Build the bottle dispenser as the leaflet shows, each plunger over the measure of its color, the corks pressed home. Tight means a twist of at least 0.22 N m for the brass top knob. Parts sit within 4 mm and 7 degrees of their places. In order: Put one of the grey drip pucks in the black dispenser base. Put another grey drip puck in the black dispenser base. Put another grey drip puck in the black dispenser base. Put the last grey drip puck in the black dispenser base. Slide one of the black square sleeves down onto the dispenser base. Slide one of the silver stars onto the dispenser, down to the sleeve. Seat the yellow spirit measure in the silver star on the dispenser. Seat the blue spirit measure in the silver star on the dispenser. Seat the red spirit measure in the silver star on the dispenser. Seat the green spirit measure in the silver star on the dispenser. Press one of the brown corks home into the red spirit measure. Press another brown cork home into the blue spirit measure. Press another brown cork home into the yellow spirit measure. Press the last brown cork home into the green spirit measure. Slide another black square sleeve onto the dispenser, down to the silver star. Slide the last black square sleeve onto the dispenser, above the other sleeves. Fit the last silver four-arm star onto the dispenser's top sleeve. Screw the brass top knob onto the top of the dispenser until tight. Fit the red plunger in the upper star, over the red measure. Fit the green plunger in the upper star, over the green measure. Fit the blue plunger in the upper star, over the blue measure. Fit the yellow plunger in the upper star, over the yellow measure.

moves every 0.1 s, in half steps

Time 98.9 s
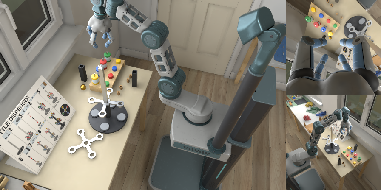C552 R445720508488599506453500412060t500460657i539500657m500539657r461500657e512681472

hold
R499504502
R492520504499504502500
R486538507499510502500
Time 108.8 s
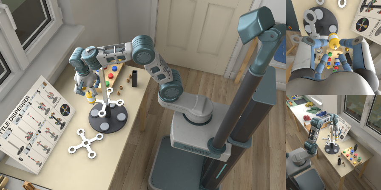C552 R431764464501599514440490580057t500462658i538500657m500538657r462500657e499685452

R492484563t500498500i502500500m500501500r498500500
R489492589497500500500
R490494600494500501500
R494500607494502501500
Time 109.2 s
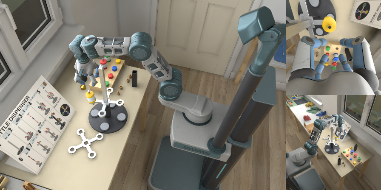C552 R429762483502599510441492581060t500460658i539500658m500539657r461500657e497687460

R496510608493502502500
R503526603493500502500
R508538600493500502500
R511546597493502502500
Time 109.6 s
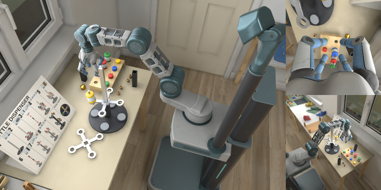C552 R430768505501600505442496581060t500460658i540500658m500539657r460500657e495691474

R510552594
R509554593496500502500
R507552589493500502500
R505548582
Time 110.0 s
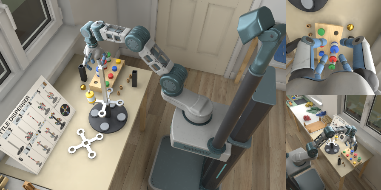C552 R431780524501600501442500582060t500460658i540500658m500539657r460500657e493699488

R502542569496502502500
R500530547
R503520531
R501510514
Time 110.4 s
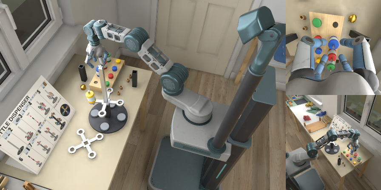C552 R432786533500600500443501582060t500460658i540500658m500539657r460500657e492707496

hold
hold
R500500500
hold
R500508500
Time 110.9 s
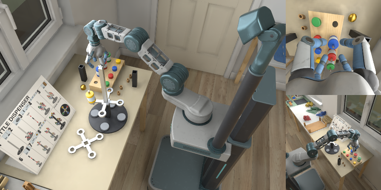C552 R432786534500600500443500582060t500460658i540500658m500539657r460500657e492707496

R500520500
R500532500
R500538500
R500538500t500512500i488500500m500489500r511500500
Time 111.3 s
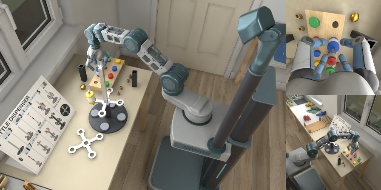C552 R432793534500600500443500582060t500461658i539500658m500539657r460500657e491709496

R500536500502498501500
R500526500t500511500i488500500m500489500r511500500
Ri494500500m500496500r505500500
Rt500502499i499500499r501500499
